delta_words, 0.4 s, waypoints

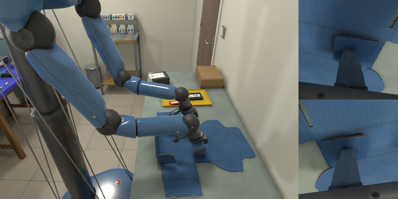R 219 718 625, 33 93 15, -7 -13 99, 0. L 215 718 779, 34 93 -13, 2 14 99, 0. Base. Camera 745, -2 55 83, 100 3 0

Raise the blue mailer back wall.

R right 1 up 46 near 24 tipnear 1 open 1 L up 46 away 24 tipaway 1 B500500500
